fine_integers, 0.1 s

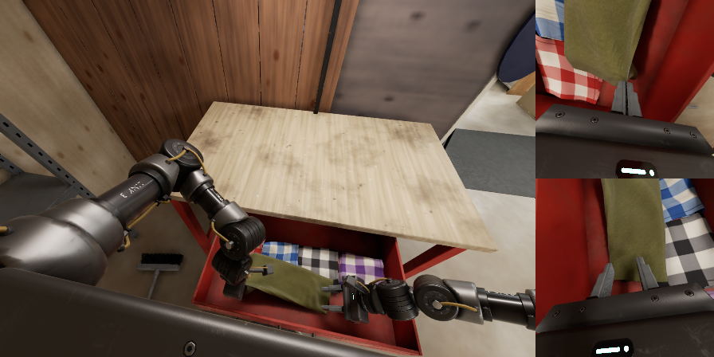R 274 -146 721, 0 67 -74, 100 1 0, 40. L 261 125 752, 0 0 -100, -100 0 0, 1. Base. Camera 125 14 1457, 63 12 -77, 18 -98 0
27372,-14580,72135,-17882,-18013,-6857,3979,26061,12470,75224,-22212,22158,-18,101,0,0,0

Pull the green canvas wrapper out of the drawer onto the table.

27372,-14591,72130,-17883,-18014,-6857,3979,25899,12541,75654,-22224,22162,33,0,11,0,1
